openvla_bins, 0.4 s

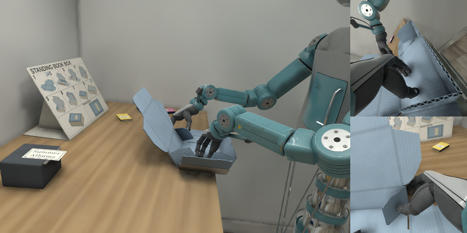R 16 69 1062, -12 87 -48, -89 12 43, 47, tips 16 15 124, 21 78 125, 4 78 125. L 98 147 910, -32 90 28, 18 35 -92, 47, tips 15 -16 124, 21 -79 125, 4 -77 125. Base. Camera 439, 8 -94 -32

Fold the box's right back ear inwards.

137 133 123 129 125 132 100 128 132 128 128 123 128 128 125 128 128 128 128 128 128 128 123 128 127 128 128 128 128 128 128 128 128 128 128
